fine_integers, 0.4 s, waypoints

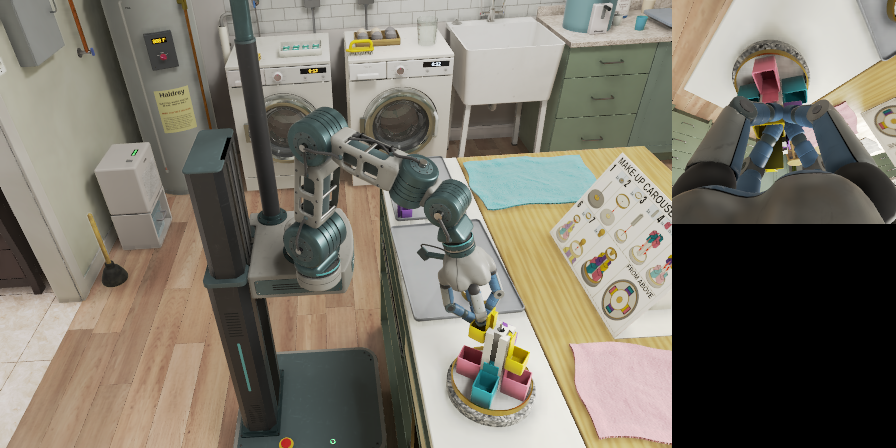R 413 -384 177, 27 -17 -95, 96 5 27, 5, tips 0 -13 157, 9 0 157, 0 11 157, -13 0 157. Base. Camera 147 -1126 961, -1 81 -59, 100 -3 -5
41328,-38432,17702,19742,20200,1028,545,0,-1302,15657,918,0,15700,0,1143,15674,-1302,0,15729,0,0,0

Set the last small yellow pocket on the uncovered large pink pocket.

43937,-37636,15236,23691,15282,58,0,0,-552,15306,-732,0,14702,100,-706,14575,594,0,14629,-1,1,0
